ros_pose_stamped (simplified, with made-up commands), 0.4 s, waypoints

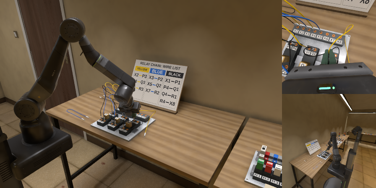R 472 -311 75, 54 19 -82, 34 -94 1, 2. Base. Camera -372 -1022 677, 73 56 -39, 59 -80 -5
pose: {position: {x: 0.4716, y: -0.3114, z: 0.0747}, orientation: {x: -0.940, y: -0.165, z: -0.295, w: 0.049}}
gripper: {position: 0.0024}
base: {forward: 0.0000, left: 0.0000, turn_left: 0.000}

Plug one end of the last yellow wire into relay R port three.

pose: {position: {x: 0.4729, y: -0.3101, z: 0.0753}, orientation: {x: -0.942, y: -0.165, z: -0.287, w: 0.050}}
gripper: {position: 0.0003}
